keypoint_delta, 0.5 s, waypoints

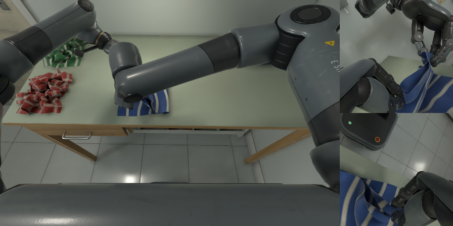R -133 466 346, -3 72 70, -37 64 -67, 0, tips 13 42 122, 24 51 125, 6 56 126, -13 48 121. L -150 464 456, 33 94 -13, -88 35 32, 0, tips 17 -41 123, 24 -53 125, 6 -50 125, -13 -48 121. Base. Head 0 60. Camera 1371, 0 87 50, 100 0 0

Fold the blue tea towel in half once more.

R460535499495500500507507491t507524489i499484492m500489494r500500500 L451547511518491480515487476t504473487i499517492m500509495r500500500 B500500500
